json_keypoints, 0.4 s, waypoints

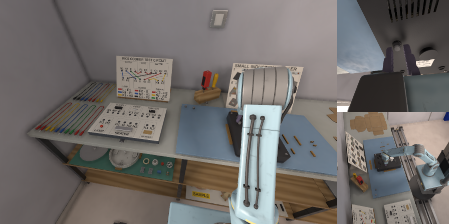R 576 -105 91, 0 0 -100, 0 -100 0, 22. Base. Camera 23 198 598, 74 12 -67, 16 -99 0
{"arm": {"points": [576.0, -104.5, 210.8, 576.4, -83.7, 90.8, 576.4, -125.3, 90.8]}, "base": [0.0, 0.0, 0.000]}

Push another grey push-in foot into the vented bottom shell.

{"arm": {"points": [609.1, -42.2, 235.1, 608.8, -20.7, 115.1, 608.8, -64.2, 115.2]}, "base": [0.0, -0.2, 0.000]}
